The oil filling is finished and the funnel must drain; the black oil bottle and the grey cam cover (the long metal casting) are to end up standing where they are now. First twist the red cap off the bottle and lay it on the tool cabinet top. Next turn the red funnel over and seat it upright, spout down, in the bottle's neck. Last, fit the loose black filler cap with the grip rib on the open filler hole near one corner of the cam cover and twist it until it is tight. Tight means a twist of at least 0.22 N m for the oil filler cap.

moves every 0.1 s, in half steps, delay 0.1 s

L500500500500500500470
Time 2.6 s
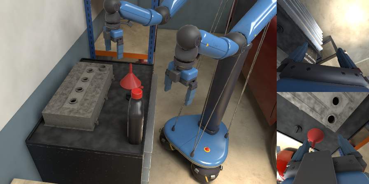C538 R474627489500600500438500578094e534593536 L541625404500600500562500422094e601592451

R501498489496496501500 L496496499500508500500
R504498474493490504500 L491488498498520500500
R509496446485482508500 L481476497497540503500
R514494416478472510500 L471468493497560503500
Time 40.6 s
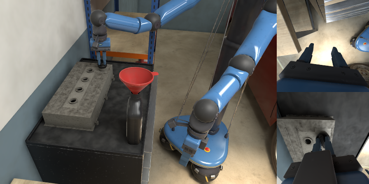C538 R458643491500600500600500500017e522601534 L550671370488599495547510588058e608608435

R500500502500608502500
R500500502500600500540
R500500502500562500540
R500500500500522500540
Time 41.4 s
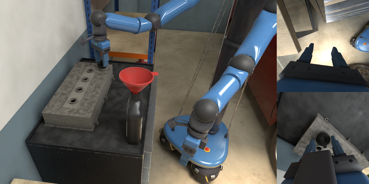C538 R458643491500600500570500429057e522601534 L550671370488599495547510588058e608608435

R502500500500500500500
R502500500500494500500
R500500500500456500500
R500498500500418500500
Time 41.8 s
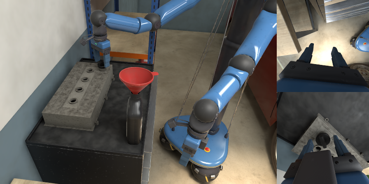C538 R458643491500600500575500434068e522601534 L550671370488599495547510588058e608608435

R500498500500400500500
R500500502500396500500
R500500502500396500500
R500498500500396500500
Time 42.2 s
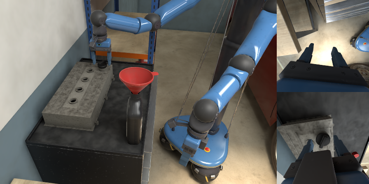C538 R458643491500600501600500503068e522601534 L550671370488599495547510588058e608608435

R500498500500396500500
R502498500500396500500
R502500500500396500500
R500500500500396500500
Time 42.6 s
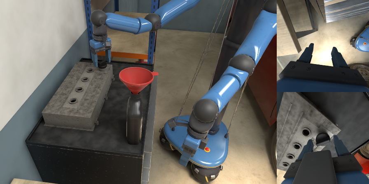C538 R458643491499600500568500573068e523602535 L550671370488599495547510588058e608608435

R500500502500398500500
R500498502500398500500
R500500500500396500500
R500500500500396500500
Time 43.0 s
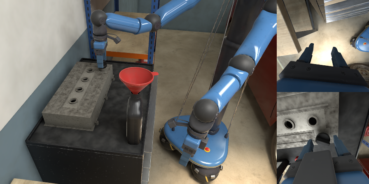C538 R458643491499600500496500600068e523602535 L550671370488599495547510588058e608608435

R502498501500396500500
R502498501502396500500
R500500500502396500500
R500500500500396500500
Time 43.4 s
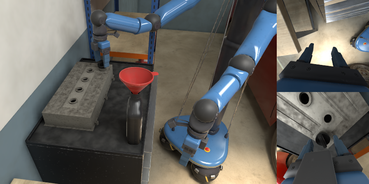C538 R458643491500600500420500560068e522601535 L550671370488599495547510588058e608608435

R500498500500396500500
R500498500500398500500
R500498500500398500500
R500500502500396500500
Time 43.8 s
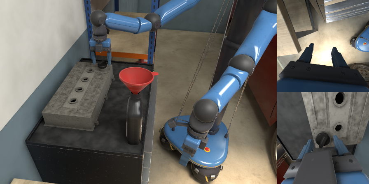C538 R458643490500600500400500496068e522601535 L550671370488599495547510588058e608608435

R500500502500396500500
R502500500500396500500
R502498500500396500500
R500498500500398500500
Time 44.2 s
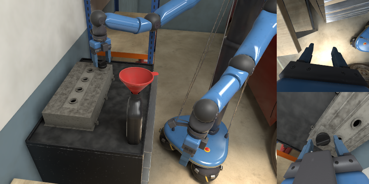C538 R458643490500600500433500426068e522601535 L550671370488599495547510588058e608608435

R500498500500398500500
R500500502500396500500
R500500502500396500500
R500500502500404500500
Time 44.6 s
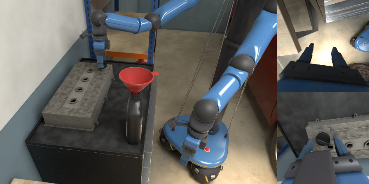C538 R458643491500600501505501400068e522601534 L550671370488599495547510588058e608608435

R500498500500440500500
R502500500500478500500
hold
R500500500500502500460
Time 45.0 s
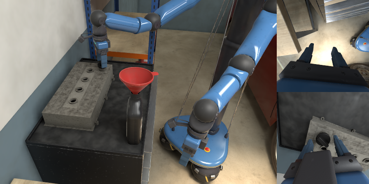C538 R458643491500600501541501409068e522601534 L550671370488599495547510588058e608608435

R500498500500502500460
R500498502500500500460
R500500502500500500460
R500500500500500500470
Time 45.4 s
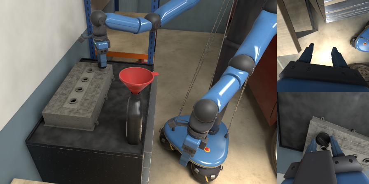C538 R458643491500600501541501409039e522601534 L550671370488599495547510588058e608608435

hold
hold
hold
hold
hold
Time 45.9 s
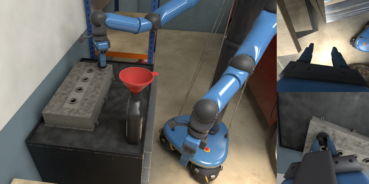C538 R458643491500600501541501409026e522601534 L550671370488599495547510588058e608608435

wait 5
R500498502
hold
R502498501
hold
R500498502
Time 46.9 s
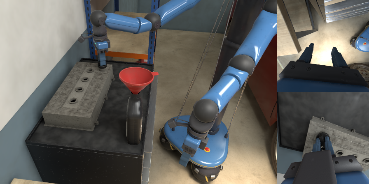C538 R458643491500600501541501409017e522601534 L550671370488599495547510588058e608608435

hold
R500498502500508500500
R500498502500546500500
R500500502500584500500
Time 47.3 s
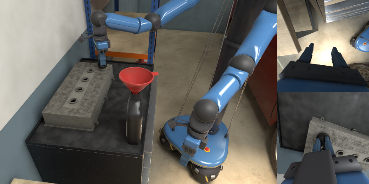C538 R458643491500600501534500406017e522601534 L550671370488599495547510588058e608608435

R500500502500602500500
R500500502500606502500
R500500502500608502500
R500500502500608500500
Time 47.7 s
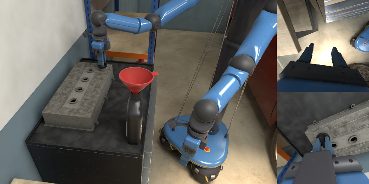C538 R458643491500600500460500408017e522601535 L550671370488599495547510588058e608608435

R500500502500606500500
R500500502500606500500
R500500502500608500500
R500500502500608500500
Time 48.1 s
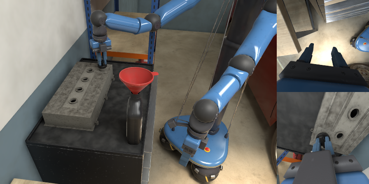C538 R458643490500600500406500466017e522602535 L550671370488599495547510588058e608608435

R500500502500606500500
R500500502500606500500
R500500502500608500500
R500500502500608500500
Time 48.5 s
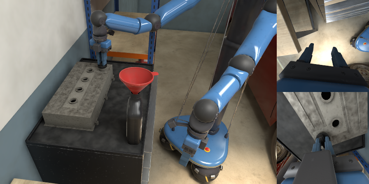C538 R458643491500600500411500545017e523602535 L550671370488599495547510588058e608608435

R500500502500606500500
R500500502500606500500
R500500502500606500500
R500500502500608500500
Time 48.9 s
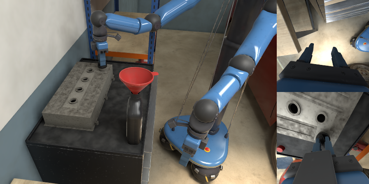C538 R458643491500600500471500596017e523602535 L550671370488599495547510588058e608608435

R500500502500608500500
R500500502500606500500
R500500502500606500500
R500500502500608500500
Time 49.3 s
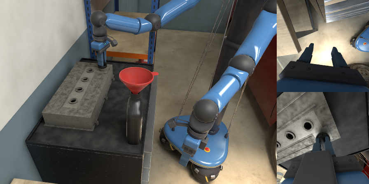C538 R458643491500600500558500581017e523602535 L550671370488599495547510588058e608608435

R500500502500608500500
R500500502500606500500
R500500502500606500500
R500500502500608500500
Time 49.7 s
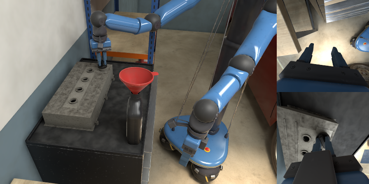C538 R458644491500600500599500514017e522602535 L550671370488599495547510588058e608608435

R500500502500608502500
R500500502500600502500
R500500502500562500500
hold
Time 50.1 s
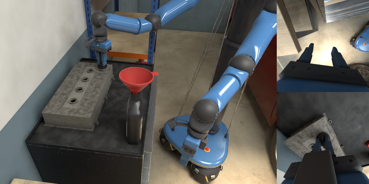C538 R458644491500600500587500451018e523602535 L550671370488599495547510588058e608608435

hold
R500500502500500500491
R500500500500500500491
R500500500500500500491
hold
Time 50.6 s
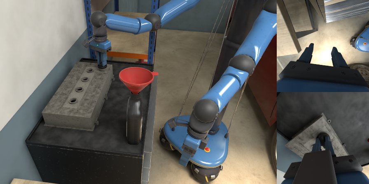C538 R458644491500600500586500449015e522602535 L550671370488599495547510588058e608608435

R500498502500502500494
R500498502500500500494
R500498502500502500495
R500498502500510500500
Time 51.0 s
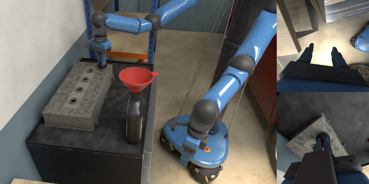C538 R458644491500600500586500448011e523602535 L550671370489599495547510588058e608608435

R500498502500516500500
R500498502500520500500
R500498502500520500500
R500498502500514500500
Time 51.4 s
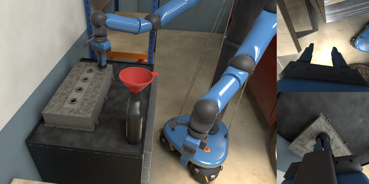C538 R458644491500600500580500440011e523602535 L550671370488599495547510588058e608608435

hold
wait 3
R500498502500506500500
R500498502500510500500
R500498502500512500500
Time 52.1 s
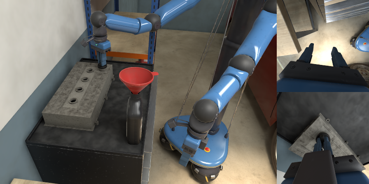C538 R458644491500600500578500437011e522602535 L550671370488599495547510588058e608608435

R500498502500514500500
hold
hold
hold
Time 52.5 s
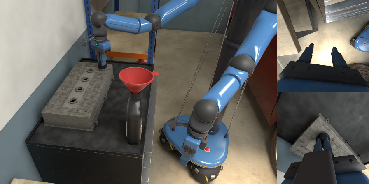C538 R458644491500600500576500435011e522602535 L550671370488599495547510588058e608608435

hold
R500498502500510500534
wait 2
R500500500
hold
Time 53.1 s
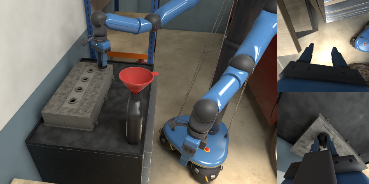C538 R458644491500600500574500433034e522602535 L550671370488599495547510588058e608608435

hold
R502494500 L500500500
R502484500
R502468501496500507500
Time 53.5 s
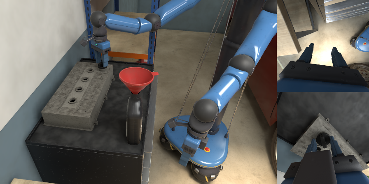C538 R458643491500600500573500432045e522602535 L550671370489599495547510588058e608608435

R503452503489500515500
R508444506484500525500
R510442508479500532500 L502498500
R512448507478500535500
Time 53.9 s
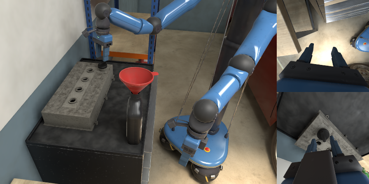C538 R459634491489599493573503432045e525609537 L550671370489599495547510588058e608608435

R512458505480500528500
R507472504487500520500
hold
R500498500
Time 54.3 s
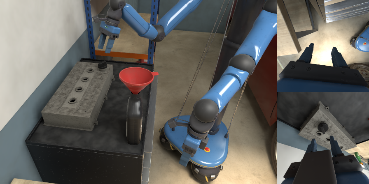C538 R461624493468592479572509431045e531620540 L551671370488599495547510588058e608608434

hold
hold
hold
hold
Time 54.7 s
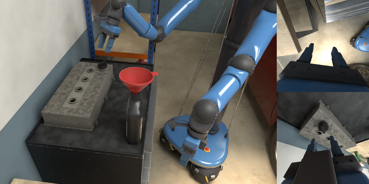C538 R461624493468592479572509431045e531620540 L550671370489599495547510588058e608608434

hold
hold
hold
hold
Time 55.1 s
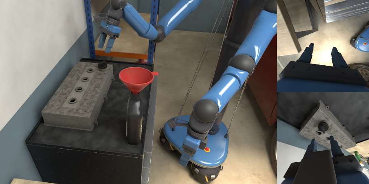C538 R461624493468592479572509431045e531620540 L550671370488599495547510588058e608608434

hold
hold
hold
hold
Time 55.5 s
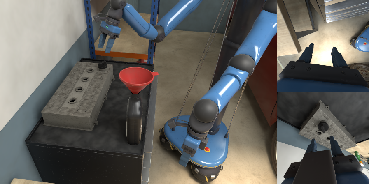C538 R461624493468592479572509431045e531620540 L550671370488599495547510588058e608608434

done
